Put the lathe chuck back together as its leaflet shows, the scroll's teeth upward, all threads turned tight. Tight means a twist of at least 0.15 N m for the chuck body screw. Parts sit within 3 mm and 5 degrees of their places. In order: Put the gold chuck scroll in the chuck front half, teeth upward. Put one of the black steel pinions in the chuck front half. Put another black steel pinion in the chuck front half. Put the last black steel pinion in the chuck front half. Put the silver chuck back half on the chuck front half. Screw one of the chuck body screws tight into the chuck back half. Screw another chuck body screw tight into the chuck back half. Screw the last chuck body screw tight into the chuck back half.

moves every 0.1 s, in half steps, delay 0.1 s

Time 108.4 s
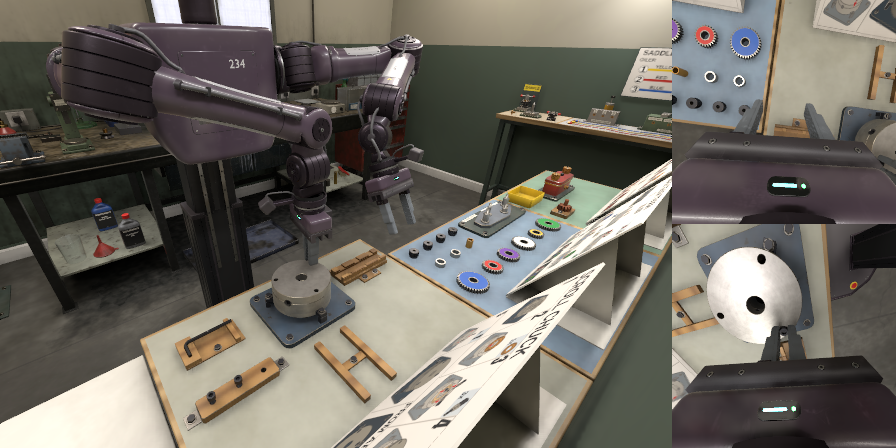C530 R489608396500600500459500591011e435509355 L542596413532588466427500432060e548509501

R497498499500522500500
hold
R497498499499502498500
hold
hold
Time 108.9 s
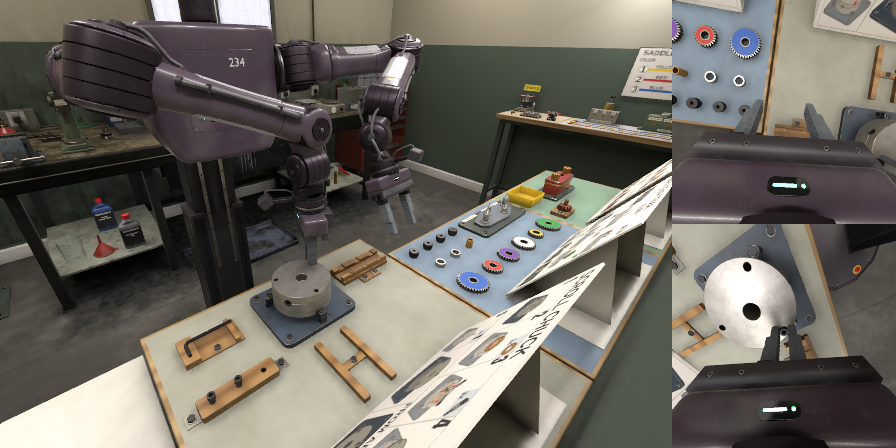C530 R489608396500600500471500596012e435510354 L542597413532588466427500432060e548510501

R498498501500500500510
hold
hold
hold
hold
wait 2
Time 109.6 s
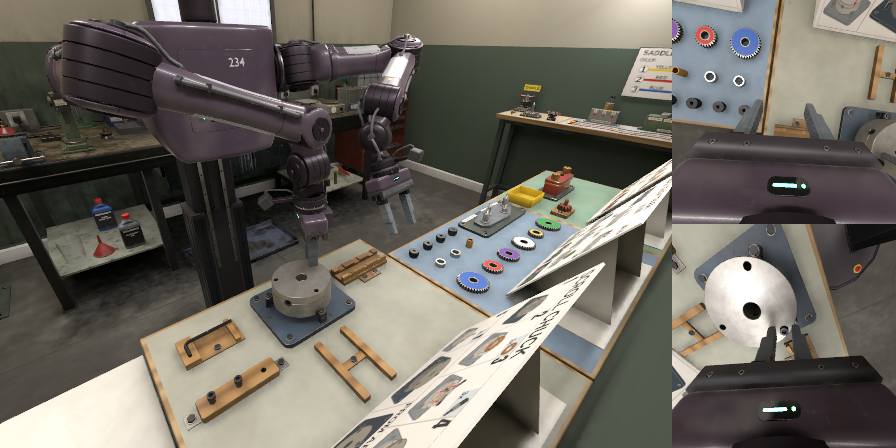C530 R489608396500600500471500596022e435510354 L542597413532588466427500432060e548510501

hold
R497490499
R496482498500498500507
R492474488500490500500
R486470476500480500500
R476476453500462500500
